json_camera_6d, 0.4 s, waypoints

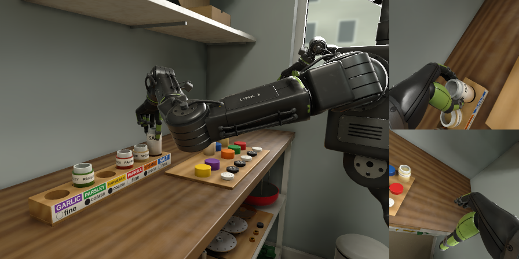R 425 -172 1237, -1 98 21, -70 -16 69, 96, tips 15 -12 123, 21 106 124, 4 106 125, -13 107 122, -28 104 102. L -142 17 944, -2 98 21, 52 19 -83, 43, tips 15 -16 124, 24 -74 125, 6 -73 125, -10 -42 56, -22 -42 51. Base. Camera 333, 2 -98 -21
{"right": {"position": [0.425, -0.172, 1.237], "rotation": [-0.710, 0.137, -0.691, -0.704, -0.156, 0.693], "gripper": 0.096, "thumb": [0.015, -0.012, 0.123], "index": [0.021, 0.106, 0.124], "middle": [0.004, 0.106, 0.125], "ring": [-0.013, 0.107, 0.122], "little": [-0.028, 0.104, 0.102]}, "left": {"position": [-0.142, 0.017, 0.944], "rotation": [0.854, -0.089, 0.513, 0.521, 0.186, -0.833], "gripper": 0.043, "thumb": [0.015, -0.016, 0.124], "index": [0.024, -0.074, 0.125], "middle": [0.006, -0.073, 0.125], "ring": [-0.010, -0.042, 0.056], "little": [-0.022, -0.042, 0.051]}, "base": [0.000, 0.000, 0.000]}

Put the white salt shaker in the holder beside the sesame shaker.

{"right": {"position": [0.425, -0.172, 1.236], "rotation": [-0.710, 0.138, -0.691, -0.704, -0.156, 0.693], "gripper": 0.096, "thumb": [0.015, -0.012, 0.123], "index": [0.021, 0.106, 0.124], "middle": [0.004, 0.106, 0.125], "ring": [-0.013, 0.107, 0.122], "little": [-0.028, 0.104, 0.102]}, "left": {"position": [-0.143, 0.050, 0.950], "rotation": [0.853, -0.090, 0.514, 0.522, 0.186, -0.833], "gripper": 0.028, "thumb": [0.017, -0.042, 0.118], "index": [0.023, -0.062, 0.123], "middle": [0.006, -0.060, 0.121], "ring": [-0.010, -0.041, 0.057], "little": [-0.021, -0.041, 0.052]}, "base": [0.000, 0.000, 0.000]}
